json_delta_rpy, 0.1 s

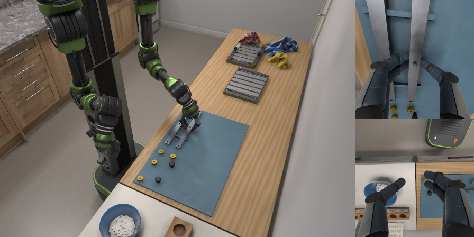R 343 -365 1035, 0 0 -100, -23 97 0, 39, tips 0 -28 145, 12 27 147, -12 27 147. L 433 96 887, 0 0 -100, 99 16 0, 21, tips 0 20 146, 12 -19 147, -12 -19 147. Base. Camera 956 -752 1904, -42 59 -69, 82 58 0

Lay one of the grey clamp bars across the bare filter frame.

{"left": {"grip": 0.04, "thumb": {"thumb_x": 0.0, "thumb_y": -5.9, "thumb_z": -2.7}, "index": {"index_x": 0.0, "index_y": 4.8, "index_z": -1.6}, "middle": {"middle_x": 0.0, "middle_y": 4.5, "middle_z": -1.8}}}
